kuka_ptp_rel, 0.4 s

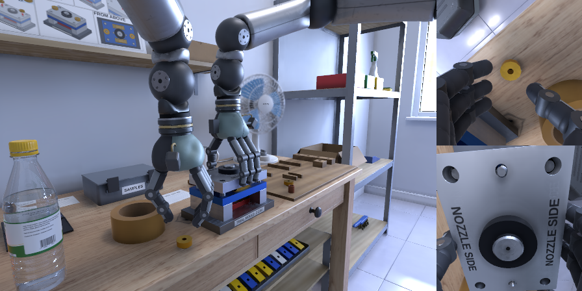R joints 101 -1 -114 83 -67 14 -4, 511 55 859, -1 0 -100, -100 0 1, 103, tips 0 -62 145, 23 59 147, 0 59 147, -23 59 147. L joints 103 43 -123 112 -63 2 21, 469 230 826, -2 -3 -100, 71 70 -4, 36, tips 0 28 145, 23 -26 147, 0 -26 147, -23 -26 147. Torso joints 701. Base. Camera 116 492 1017, 69 -70 -15, -71 -70 -2

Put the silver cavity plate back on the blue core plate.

R: PTP_REL {A1 -0.42, A2 -0.45, A3 -0.89, A4 -0.35, A5 0.94, A6 -0.18, A7 0.17}
R: GRIP(88.7)
L: PTP_REL {A1 0.19, A2 0.06, A3 0.06, A4 0.11, A5 -0.14, A6 0.15, A7 0.05}
L: GRIP(36.5)
SET_torso({t1 -1.6})
